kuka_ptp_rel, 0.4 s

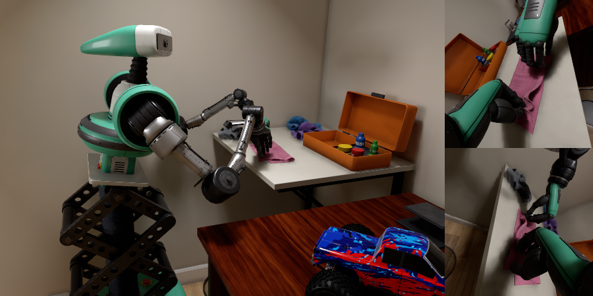R joints 51 26 -36 111 47 -82 -19, 535 -40 26, 26 -8 -96, 43 90 4, 28, tips 15 26 125, 21 68 125, 4 68 125, -13 69 121, -28 71 109. L joints 55 21 -24 92 54 -88 -25, 592 101 29, 4 0 -100, -55 84 -2, 0, tips 14 -42 125, 22 -53 127, 4 -47 124, -13 -47 122, -27 -49 109. Torso joints 189. Base. Camera -102 -1298 498, 33 89 -31, 94 -35 1

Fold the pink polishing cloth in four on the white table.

R: PTP_REL {A1 -0.37, A2 0.03, A3 -0.21, A4 -0.18, A5 -0.27, A6 0.53, A7 -0.16}
R: GRIP(27.7)
L: GRIP(0.3)
